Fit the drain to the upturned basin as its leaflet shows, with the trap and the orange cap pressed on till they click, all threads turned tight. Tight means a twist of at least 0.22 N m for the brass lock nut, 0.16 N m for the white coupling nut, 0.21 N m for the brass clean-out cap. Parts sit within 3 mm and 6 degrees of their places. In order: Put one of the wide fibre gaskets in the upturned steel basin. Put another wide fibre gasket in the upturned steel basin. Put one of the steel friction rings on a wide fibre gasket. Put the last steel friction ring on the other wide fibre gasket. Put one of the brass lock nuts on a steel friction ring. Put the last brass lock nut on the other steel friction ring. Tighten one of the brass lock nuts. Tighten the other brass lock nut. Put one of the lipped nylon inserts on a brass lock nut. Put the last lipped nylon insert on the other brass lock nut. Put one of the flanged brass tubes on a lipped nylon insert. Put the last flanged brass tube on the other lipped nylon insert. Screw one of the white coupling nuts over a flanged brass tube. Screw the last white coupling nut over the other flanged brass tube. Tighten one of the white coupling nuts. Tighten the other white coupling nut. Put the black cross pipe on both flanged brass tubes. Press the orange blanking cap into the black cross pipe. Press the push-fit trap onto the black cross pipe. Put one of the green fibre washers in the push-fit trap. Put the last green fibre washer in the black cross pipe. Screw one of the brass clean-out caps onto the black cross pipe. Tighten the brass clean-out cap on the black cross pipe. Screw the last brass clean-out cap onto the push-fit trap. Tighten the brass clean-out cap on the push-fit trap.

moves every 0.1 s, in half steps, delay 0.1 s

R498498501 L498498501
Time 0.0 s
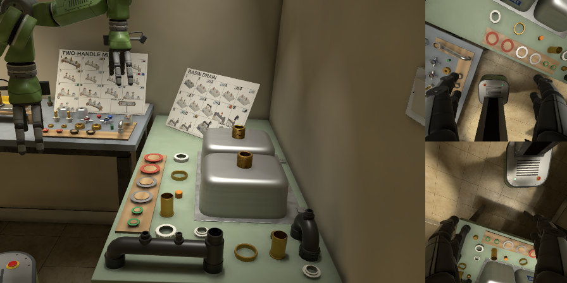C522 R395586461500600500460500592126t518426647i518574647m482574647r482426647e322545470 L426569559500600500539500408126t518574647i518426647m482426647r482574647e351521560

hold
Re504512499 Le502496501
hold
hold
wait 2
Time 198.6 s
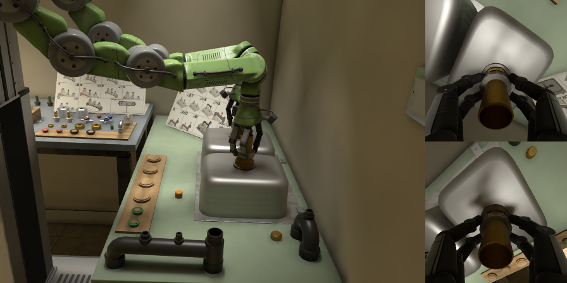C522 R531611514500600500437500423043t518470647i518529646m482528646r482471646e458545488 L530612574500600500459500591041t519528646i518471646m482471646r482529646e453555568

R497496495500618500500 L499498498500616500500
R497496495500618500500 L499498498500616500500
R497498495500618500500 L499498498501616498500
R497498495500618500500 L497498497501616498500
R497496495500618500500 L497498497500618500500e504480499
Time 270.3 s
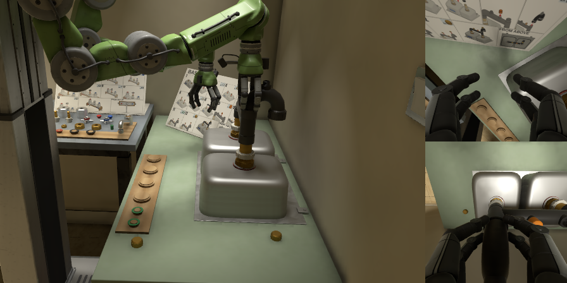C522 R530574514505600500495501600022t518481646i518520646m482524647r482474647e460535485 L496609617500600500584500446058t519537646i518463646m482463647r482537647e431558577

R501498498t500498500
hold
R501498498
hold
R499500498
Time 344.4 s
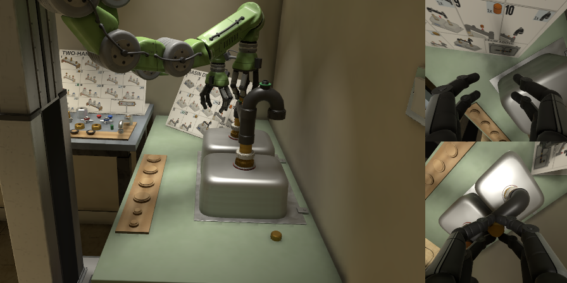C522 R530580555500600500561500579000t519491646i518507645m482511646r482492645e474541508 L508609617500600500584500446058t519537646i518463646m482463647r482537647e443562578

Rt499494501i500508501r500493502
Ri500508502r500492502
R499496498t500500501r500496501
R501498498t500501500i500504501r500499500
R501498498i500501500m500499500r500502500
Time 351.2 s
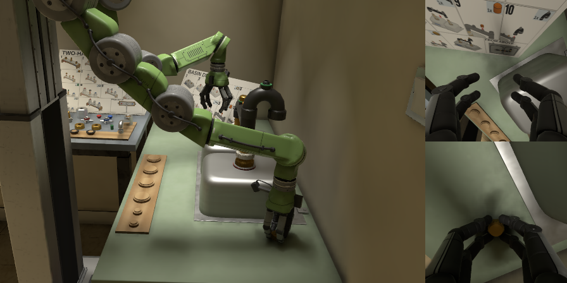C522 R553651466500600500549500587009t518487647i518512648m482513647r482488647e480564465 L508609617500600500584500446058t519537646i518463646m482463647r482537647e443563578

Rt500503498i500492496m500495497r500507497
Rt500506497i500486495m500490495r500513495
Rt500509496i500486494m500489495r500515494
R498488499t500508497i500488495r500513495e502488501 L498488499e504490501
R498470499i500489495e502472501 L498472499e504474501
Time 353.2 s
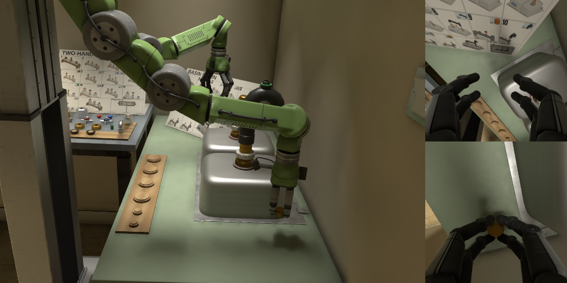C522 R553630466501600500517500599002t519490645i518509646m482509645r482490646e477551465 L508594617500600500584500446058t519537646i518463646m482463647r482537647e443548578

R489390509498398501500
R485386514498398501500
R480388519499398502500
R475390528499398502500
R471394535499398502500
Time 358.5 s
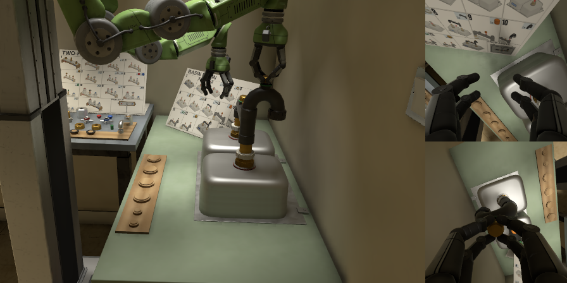C522 R541553514500600500407500537001t519490645i518508646m482508645r482491646e473514486 L508595617500600500584500446058t519537646i518463646m482463647r482537647e443548578

R497500497500610500500e504500501
R497500497500610500500e504500501
R497500497502608501500e504500501
R497500497502610501500e504500501
R497500497500610500500e504500501
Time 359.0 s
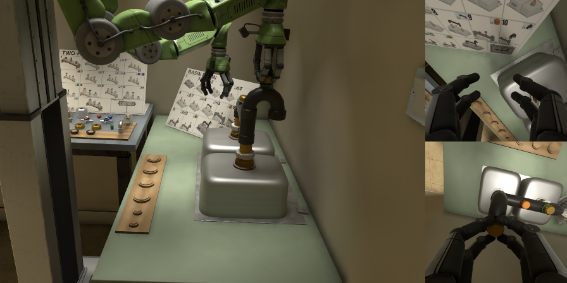C522 R541553514500600500485500599001t519490645i518508646m482508645r482491646e473514486 L508595617500600500584500446058t519537646i518463646m482463647r482537647e443548578

R499500498500610500500e504500501
R499500498500610500500e504498501
R497500497500610500500e502502501
R497500497500610500500e502502501
R497500497502610499500e502502499
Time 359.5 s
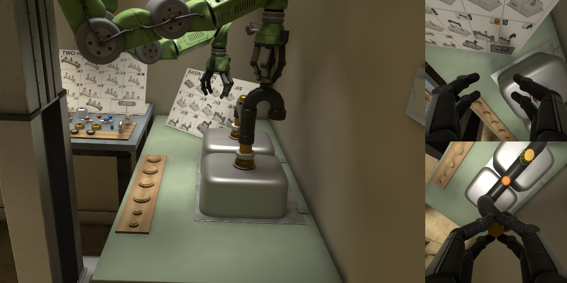C522 R542554514500600499577500563001t519490645i518508646m482508645r482491646e473514486 L508595617500600500584500446058t519537646i518463646m482463647r482537647e443548578

R497500497502610499500e502502499
R497500497500610500500
R497500497500602500500
R498500499500564500500
hold
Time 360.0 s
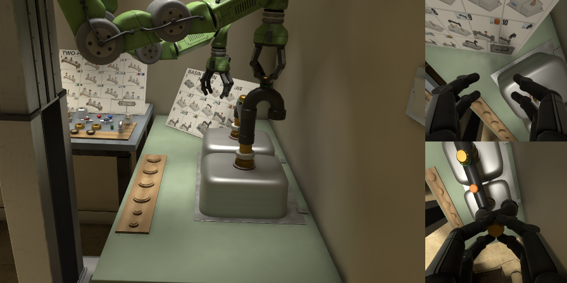C522 R542554514500600500595500467001t519490645i518508646m482508645r482491646e474516486 L508595617500600500584500446058t519537646i518463646m482463647r482537647e443548578

R497498497
hold
R496500499501500498500
R496498499t500503498i500492496m500494497r500508496
R497496497t500495500i500503499m500504500r500497499
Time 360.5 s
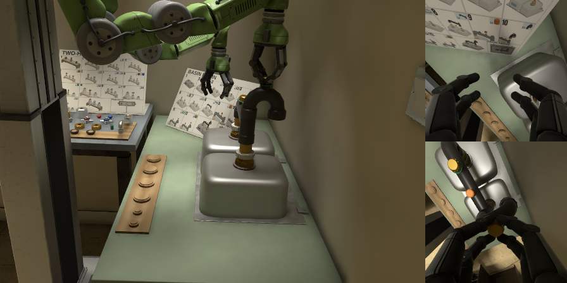C522 R542554514500600500591500458001t519491645i518508646m482508645r482491646e474517486 L508595617500600500584500446058t519537646i518463646m482463647r482537647e443548578

Rt499489501i500512500m500512501r500489500
Rt499488502i500514501m500513502r500487501
Rt499490501i500514501m500513501r500487501
R497498497500496500500t500496501i500507501m500506501r500494501
R497498497500460500500t500499500i500502500m500502500r500498500
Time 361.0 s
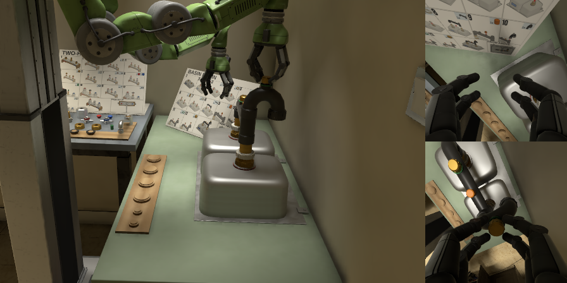C522 R542553514500600500591500458026t518479647i518521646m482520647r482480646e474517486 L508595617500600500584500446058t519537646i518463646m482463647r482537647e443548578

R497498497500416500500i500499500
R496498499500392500500m500499500r500501500e495472496 Le502502501
R498498499500386500500
R499498498500386500500
R497500497500386500500e501496498
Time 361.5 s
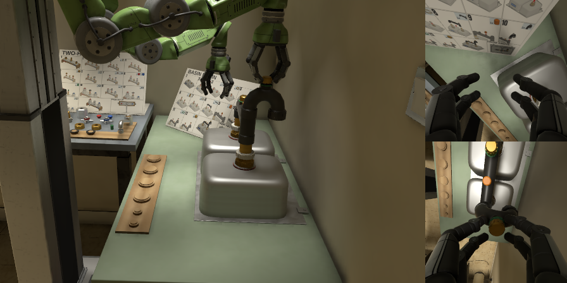C522 R542553514500600500595500531029t518478647i518522646m482522647r482478647e473512486 L508594617500600500584500446058t519537646i518463646m482463647r482537647e443548578

R497498497500384500500e504502501
R497500497500384500500e504502501
R499498498500386500500e506500502
R499498498500386500500
R496498499500384500500e500496500
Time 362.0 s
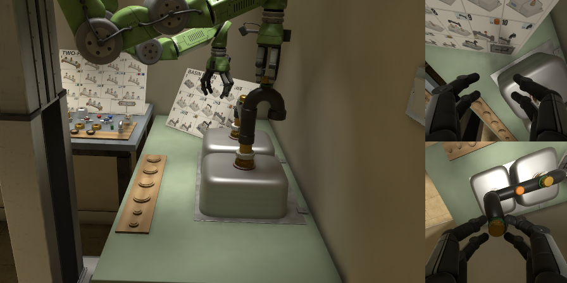C522 R542553514500600500516500599029t518478647i518522646m482522647r482478647e472511486 L508595617500600500584500446058t519537646i518463646m482463647r482537647e443548578

R496498499500384500500e502502501
R497498497500386500500e502504501
R499498498500386500500e502502501
R499500498500384500500e502502501
R497498497500384500500e502500501
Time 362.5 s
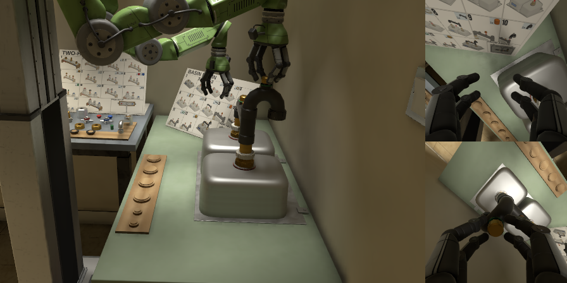C522 R541553514500600500420500560029t518478647i518522646m482522647r482478647e472511486 L508595617500600500584500446058t519537646i518463646m482463647r482537647e443549578

R497498497500384500500e500500500
R496500499500386500500e500498500
R496500499500386500500e500498500
R499498498500384500500e500502500
R499498498501384498500e502502501
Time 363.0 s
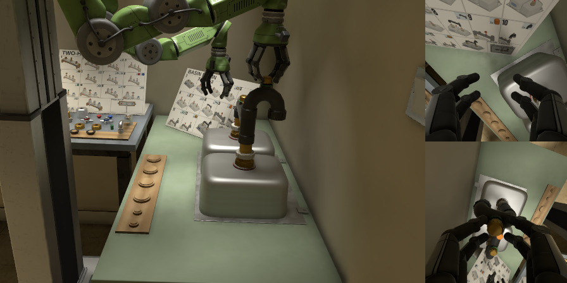C522 R541553514500600500410500457029t518478647i518522646m482522647r482478647e472511486 L508594617500600500584500446058t519537646i518463646m482463647r482537647e443549578

R499498498501384498500e500502500
R497498497500384500500e502500501
R497498497500388500500t500502500i500499500m500498500r500502500e502498501
R497498497500424500500t500505500i500495500m500495500r500505500
R499500498500470500500t500505500m500495500r500505500
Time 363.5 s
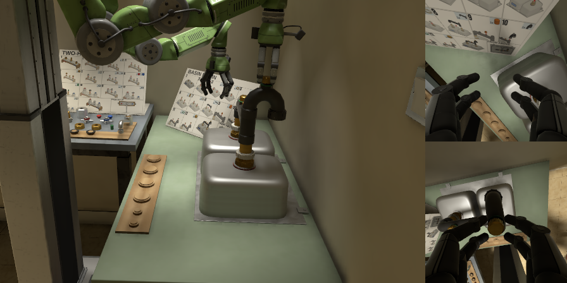C522 R541553514500600500496500400028t518478647i518522646m482522647r482478647e472511486 L508595617500600500584500446058t519537646i518463646m482463647r482537647e443549578

Rt500505500i500495500m500495500r500505500
Rt500505500i500495500m500495500r500505500
R497498497t500505500i500495500m500495500r500505500
Rt500505500i500495500m500495500r500505500
Rt500501500i500495500m500495500r500505500
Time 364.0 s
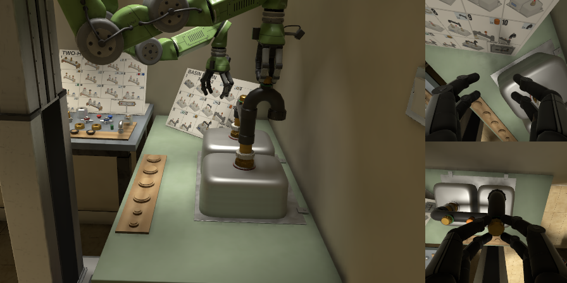C522 R542553514500600500509500400014t518486647i518515647m482515647r482485647e472510486 L508595617500600500584500446058t519537646i518463646m482463647r482537647e443549578

R497500497500504500500i500495500m500495500r500505500
R497500497500540500500i500501500m500494500r500506500
R497500497500584500500i500501499m500494499r500501499
R497498497500608500500t500502499i500498499m500498499r500502499
R497500497500614500500t500506498i500492498m500494497r500507497
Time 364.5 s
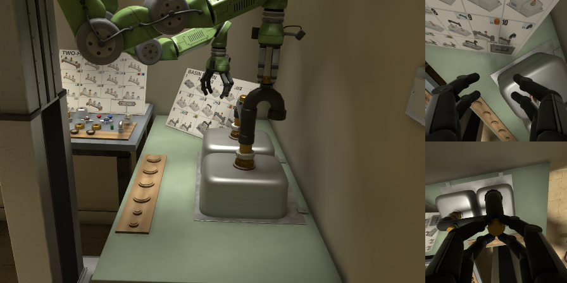C522 R542553514500600500478500402011t518486647i518513647m482509648r482490647e473512486 L508595617500600500584500446058t519537646i518463646m482463647r482537647e443549578

R499500498501616498500t500510496i500487495m500490495r500512495e506510502
R499498498501616498500t500511496i500485495m500487494r500515494e504498501
R497498497500616500500i500487495m500487494e504498501
R497498497500616500500e504500501
R497498497500616500500e504498501
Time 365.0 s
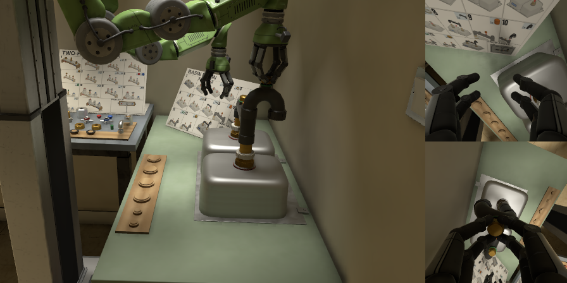C522 R541554514500600500403500474005t519488646i518510646m482508646r482492646e473515486 L508595617500600500584500446058t519537646i518463646m482463647r482537647e443548578

R497498497500614500500e504498501
R497498497500614500500e504498499
R497498497501616498500e504498499
R497498497501616498500e502500499
R497498497500616500500e504500499
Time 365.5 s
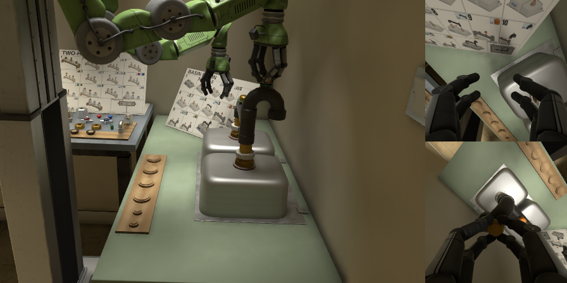C522 R541554514500600500432500574005t519489646i518510646m482508646r482493646e473514486 L508595617500600500584500446058t519537646i518463646m482463647r482537647e443548578

R497498497502616501500e506500500
R499498496502616501500e502500499
R499498496500616500500e502498501
R497498497500614500500e502498501
R497498497500614500500e502500501
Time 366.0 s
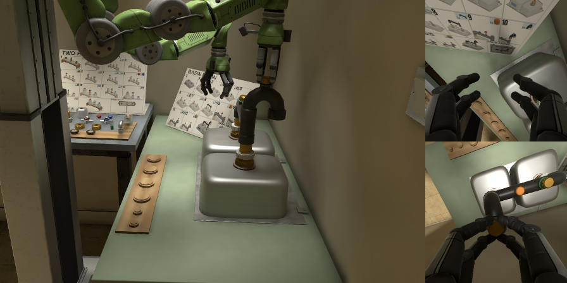C522 R542554514500600500535500594005t519489646i518510646m482508646r482493646e473514486 L508595617500600500584500446058t519537646i518463646m482463647r482537647e443548578

R497498497500616500500e502500501
R497498497500616500500e502500501
R496498499500616500500e502500501
R496498499500616500500
R496498499501612498500e506514502
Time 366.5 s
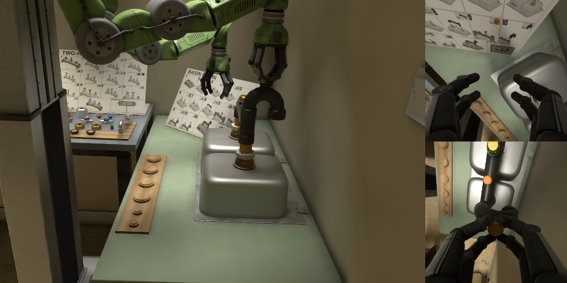C522 R542554514500600500599500513005t519489646i518510646m482508646r482493646e473514486 L508595617500600500584500446058t519537646i518463646m482463647r482537647e443548578

R498498499501576498500
R496498499500530500500
hold
hold
hold
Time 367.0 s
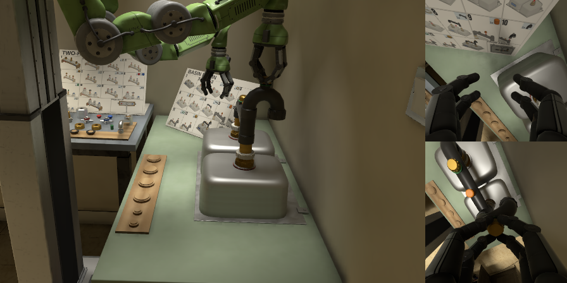C522 R541554514500600500591500458005t519489646i518510646m482508646r482493646e474517486 L508595617500600500584500446058t519537646i518463646m482463647r482537647e443549578

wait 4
Rt500505498i500492497m500492497r500508497
Rt500501500i500499500m500499500r500501500
Rt500499500i500501500m500501500r500499500
Rt500498500i500501500m500501500r500499500
Rt500498499i500501499m500501499r500498499
R496498499500492500500t500497499i500502499m500502499r500497499
R496498499500452500500t500492500i500507500m500510500r500489500
R499498498500408500500t500491501i500511500m500514500r500485500
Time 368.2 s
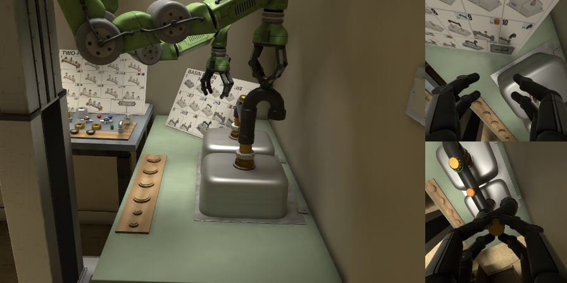C522 R541554514500600500594500465013t519485646i518514646m482511646r482489646e474516486 L508595617500600500584500446058t519537646i518463646m482463647r482537647e443549578

R497498497500390500500t499494500i500511499m500515499r500488500
R497498497500386500500i500505500m500508500r500495500
R499498498500386500500i500501500m500501500
R499498498500386500500e498490499
R499498498500384500500i500498500m500497500e500500500
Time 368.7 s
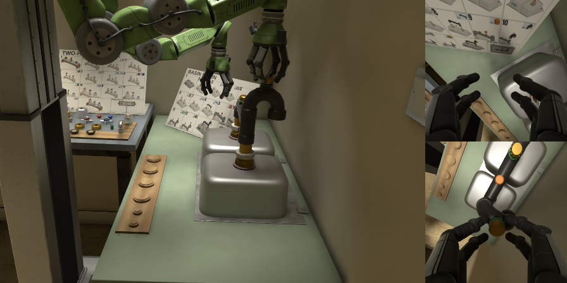C522 R541553514500600500577500563029t518478646i518523646m482524646r482477646e472511486 L508595617500600500584500446058t519537646i518463646m482463647r482537647e443549578

R497500497500384500500e502502501
R497498497500386500500
R497498497500386500500e500496500
R499498498500384500500e504504501 Le502494501
R499500498500384500500e506506502
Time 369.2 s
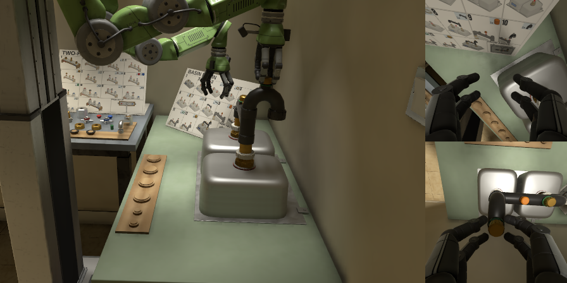C522 R541554514500600500479500598028t518478646i518522646m482522646r482478646e472511485 L508595617500600500584500446058t519537646i518463646m482463647r482537647e443549578

R499498498500386500500e504502501
R497500497500386500500e502502501
R496498499500384500500e502500501
R496498499500384500500e502500501
R497498497500384500500e502500501
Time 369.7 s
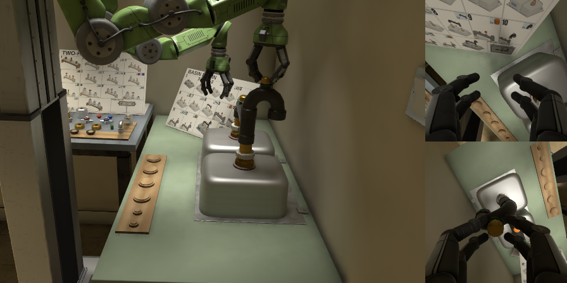C522 R541554514500600500404500527028t518478646i518522646m482522646r482478646e472511486 L508595617500600500584500446058t519537646i518463646m482463647r482537647e443548578

R499498498500384500500e502500501
R499500498500386500500e500500500
R497500497500386500500e502502501
R497498497500384500500e500502500
R496498499500384500500e502500501
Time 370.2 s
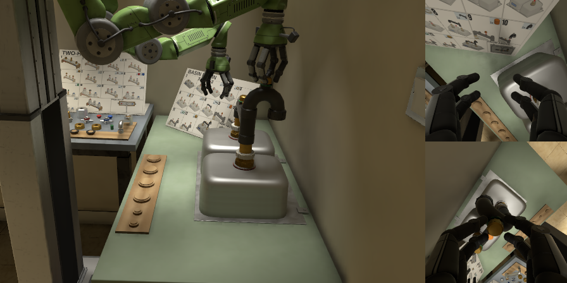C522 R541554514500600500432499427028t518478646i518522646m482522646r482478646e472511486 L508595617500600500584500446058t519537646i518463646m482463647r482537647e443548578

R498498499500384500500e502498501
R499498498502392501500t500501500i500498500m500498500r500502500e502500499
R497498497502434501500t500504500i500496500m500496500r500505500
Rm500496500
Ri500496500m500496500r500505500
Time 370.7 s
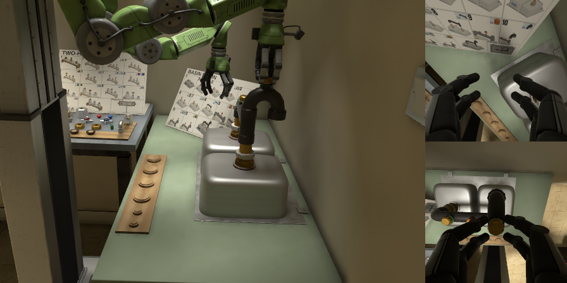C522 R541554514500600500509500400023t518480646i518520646m482520646r482480646e472511486 L508595617500600500584500446058t519537646i518463646m482463647r482537647e443548578

R499498498501500498500t500504500i500496500m500496500r500505500
Ri500496500m500496500r500505500
Rt500503500i500496500m500496500r500505500
Rt500504500i500496500m500496500r500505500
R497498497500510500500i500495500m500496500r500505500
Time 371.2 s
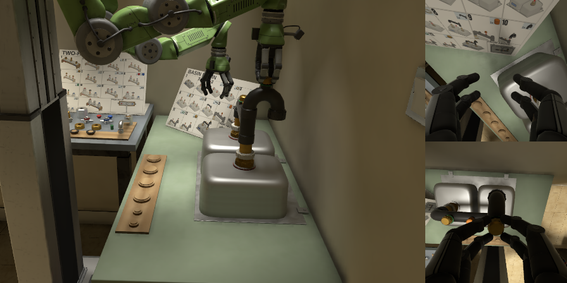C522 R541554514500600500509500400014t518485646i518515646m482514646r482487647e472511486 L508595617500600500584500446058t519537646i518463646m482463647r482537647e443548578

R497500497500548500500t500499500i500501500m500496500r500505500
R497500497500590500500m500496500r500505500
R497500497500610500500m500495500r500505500
R499500498500614500500m500495500r500504500e508510502
R499500498500616500500t500501500m500495500e506500502
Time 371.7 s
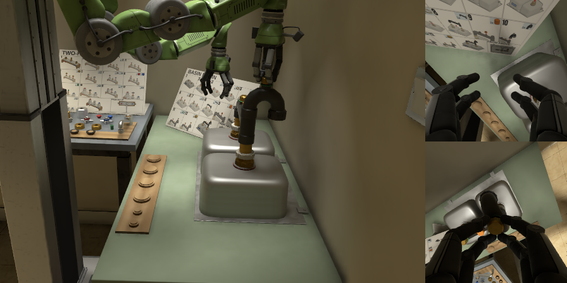C522 R541554515500600500445500417017t518482647i518516647m482509647r482494647e473515486 L508595617500600500584500446058t519537646i518463646m482463647r482537647e443548578

R497498495500616500500t500502499i500497499m500498499r500503499e502498501
R497498495500616500500t500506498i500492497m500493496r500507496e502498501
R497500495500616500500t500510497i500487496m500489494r500512494e504500501
R497498497500616500500t500510496i500488495m500487493r500513493e504500501
R497498497500614500500i500489496m500487494e504500501
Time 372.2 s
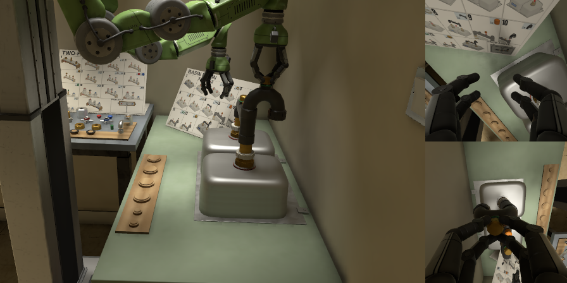C522 R541554514500600500401500511011t518485646i518512646m482507646r482496646e473515486 L508595617500600500584500446058t519537646i518463646m482463647r482537647e443548578

R499498498500614500500t500509497r500513494e502498501
R499498498501616498500i500489496e502498501
R497498497501616498500e502500501
R495498496502616501500t500507497e504500501
R497498497502616501500e504500499
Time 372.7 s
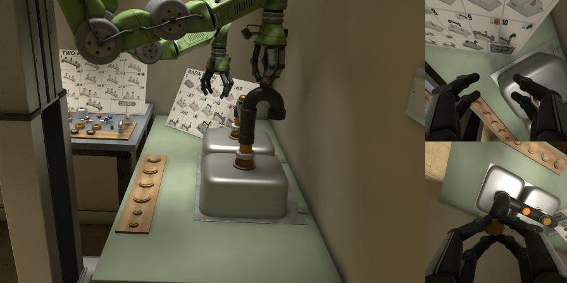C522 R541554514500600500464500593010t519486646i518512646m482505645r482498645e473515486 L508595617500600500584500446058t519537646i518463646m482463647r482537647e443548578

R497500497500616500500e504500501
R497500497500616500500e504500501
R497500497500616500500e502500501
R497500497500614500500e502500501
R496500499500614500500e504502501
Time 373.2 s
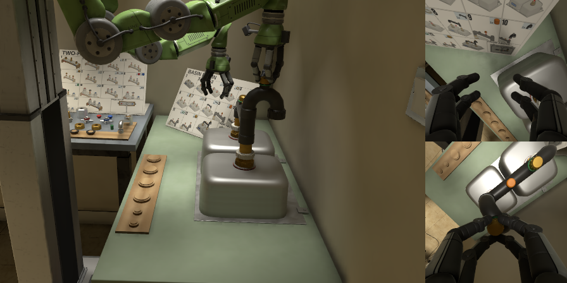C522 R541554514500600500566500575008t519486646i518511645m482505645r482498645e473515486 L508595617500600500584500446058t519537646i518463646m482463647r482537647e443548578

R496498499500616500500e504502501
R496498499501616498500e502500501
R498500499501616498500
R498500499500608500500
R496498499500566500500
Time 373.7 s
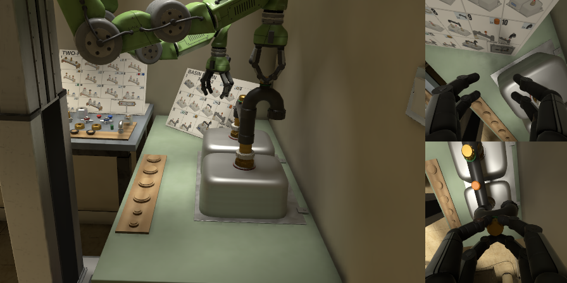C522 R541554514500600500597500477008t519487646i518510645m482505645r482498645e473516486 L508595617500600500584500446058t519537646i518463646m482463647r482537647e443548578

R496498499500522500500
R496498499500504500500t499505498i500492497m500492497r500508496
Ri500493497m500493497r500507496
hold
Rt500502499i500497498m500498498r500501498
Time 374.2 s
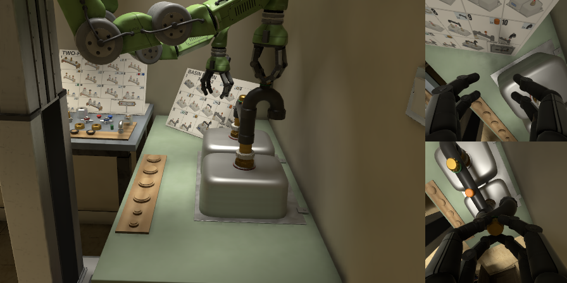C522 R541554514500600500591500458008t519486646i518511645m482505645r482498645e474517486 L508595617500600500584500446058t519537646i518463646m482463647r482537647e443548578

Rt500496500i500505500m500509500r500489501
Rt499492501i500510501m500516501r500481502
Rt499492501i500511502m500518502r500479502
R498498499500498500500t499493501m500512502r500480502
R499498498500490500500t500498501m500505501r500492501
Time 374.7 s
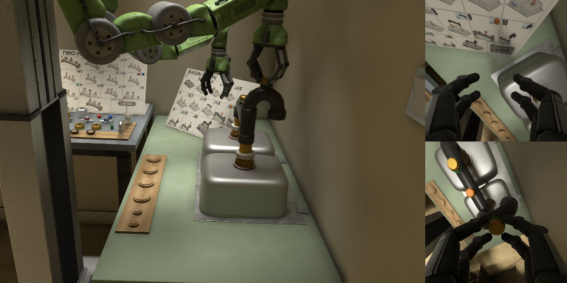C522 R541554514500600500591500458025t518479646i518520647m482519646r482482646e474517486 L508595617500600500584500446058t519537646i518463646m482463647r482537647e443548578

R497498497500452500500i500501500r500498500
R497498497501410498500t500501500r500502500e495478496 Le502502501
R497500497500390500500
R497500497500386500500
R499500498500386500500
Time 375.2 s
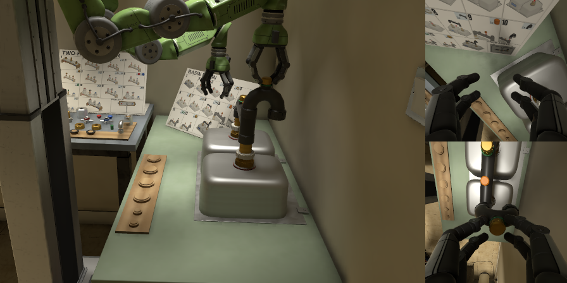C522 R541554514500600500597500525028t518478647i518522647m482522647r482477647e473514486 L508595617500600500584500446058t519537646i518463646m482463647r482537647e443548578

R499498498500386500500e504494499
R499498498500386500500
R497498497500384500500e500498500
R497496497500384500500e502500501
R497498497500386500500e504502501
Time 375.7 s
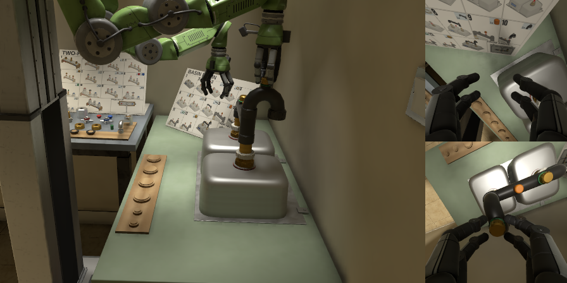C522 R541554514500600500522500597028t518478647i518522647m482522647r482478647e472511486 L508595617500600500584500446058t519537646i518463646m482463647r482537647e443549578

R499498498500386500500e502500501
R499500498500384500500e502500501
R498500499500384500500e504500501
R496498499500384500500e504500501
R497498497500384500500e502500501
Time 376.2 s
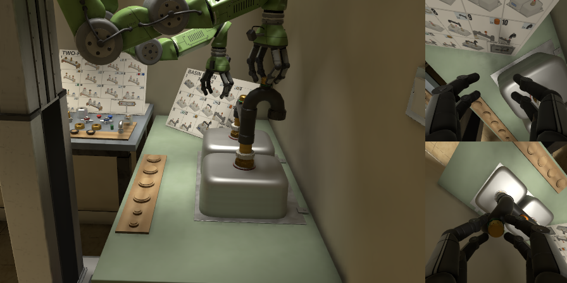C522 R541554514500600500424500565028t518478647i518522647m482522647r482478647e472511486 L508595617500600500584500446058t519537646i518463646m482463647r482537647e443549578

R497498497500386500500e502500501
R497498497500386500500e502502501
R499498498501384498500e502502501
R499498498501384498500e500500500
R497498497500384500500e500500500
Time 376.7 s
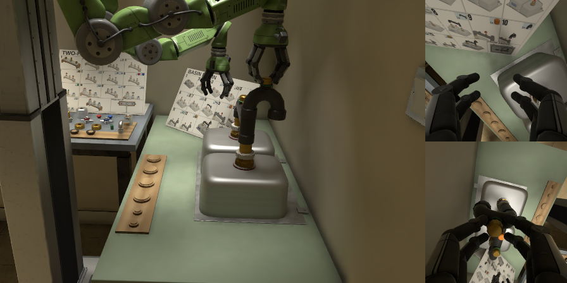C522 R541554514500600500407500463028t518478647i518522647m482522647r482478647e472512486 L508595617500600500584500446058t519537646i518463646m482463647r482537647e443549578

R497500497500384500500e502500501
R498500499500386500500e502500501
R499498498500386500500e502500501
R497498497500392500500t500503500i500497500m500497500r500503500e502502501
R497498497500432500500t500505500i500494500m500494500r500505500
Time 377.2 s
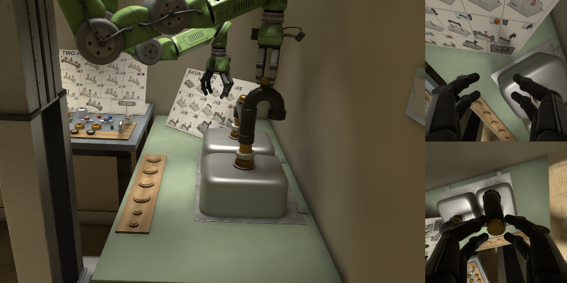C522 R541554514500600500489500401028t518478647i518522647m482522647r482478647e472511486 L508595617500600500584500446058t519537646i518463646m482463647r482537647e443549578

Rt500505500r500505500
Rt500505500i500494500m500494500r500505500
Rt500505500i500494500m500494500r500505500
Rt500501500i500494500m500494500r500505500
Ri500494500m500494500r500505500
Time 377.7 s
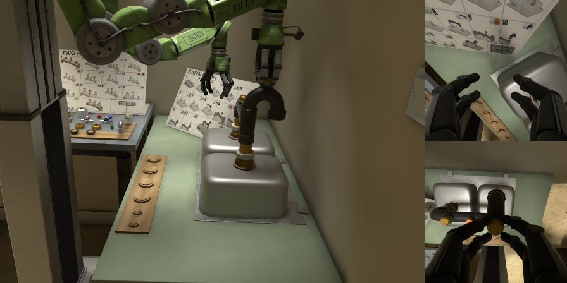C522 R541554514500600500509500400014t518484647i518514647m482514647r482485647e472511486 L508595617500600500584500446058t519537646i518463646m482463647r482537647e443549578

Ri500499500m500494500r500505500
R497500497500508500500m500494500r500505500
R497500497500548500500m500494499r500501499
R497500497500590500500t500505498i500492497m500495497r500505497
R499498498501610498500t500509497i500487495m500492495r500508496
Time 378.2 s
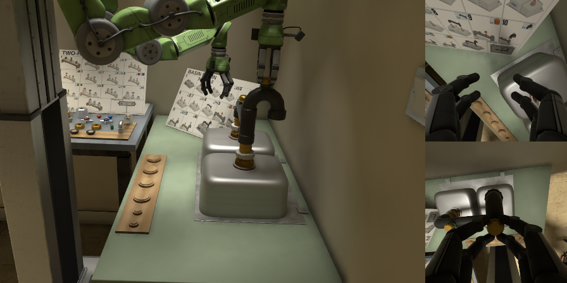C522 R541554514500600500484500401014t518483647i518513647m482507647r482490647e473512486 L508595617500600500584500446058t519537646i518463646m482463647r482537647e443549578

R499498498501616498500t500512495i500484493m500490494r500511495e506512502
R497498497500616500500i500486494m500491496r500510496e504500501
R497498497500616500500e504498501
R497498497500614500500m500490495e504496501
R497498497500614500500e504496501
